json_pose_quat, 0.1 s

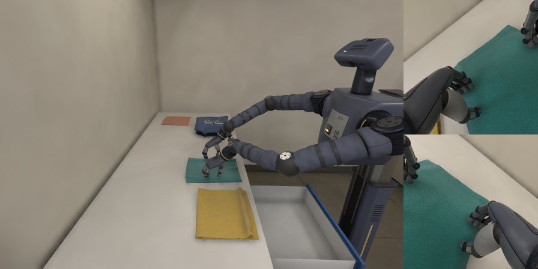R 625 -337 828, 0 12 -99, 100 8 1, 40, tips 15 19 124, 21 74 125, 4 74 125, -12 74 122, -27 77 109. L 624 -151 827, -1 -12 -99, -100 9 0, 40, tips 15 -20 124, 21 -74 125, 4 -75 125, -13 -75 121, -27 -77 109. Base. Camera 687 900 1487, 0 -93 -38, -100 0 0
{"right": {"position": [0.625, -0.337, 0.828], "rotation": [0.042, -0.679, -0.732, -0.043], "gripper": 0.040, "thumb": [0.015, 0.019, 0.124], "index": [0.021, 0.074, 0.125], "middle": [0.004, 0.074, 0.125], "ring": [-0.012, 0.074, 0.122], "little": [-0.027, 0.077, 0.109]}, "left": {"position": [0.624, -0.151, 0.827], "rotation": [0.043, 0.674, -0.736, 0.042], "gripper": 0.040, "thumb": [0.015, -0.020, 0.124], "index": [0.021, -0.074, 0.125], "middle": [0.004, -0.075, 0.125], "ring": [-0.013, -0.075, 0.121], "little": [-0.027, -0.077, 0.109]}, "base": [0.000, 0.000, 0.000]}

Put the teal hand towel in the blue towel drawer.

{"right": {"position": [0.625, -0.336, 0.824]}, "left": {"position": [0.625, -0.151, 0.823], "rotation": [0.044, 0.674, -0.737, 0.041], "thumb": [0.015, -0.019, 0.124], "ring": [-0.013, -0.074, 0.121]}}
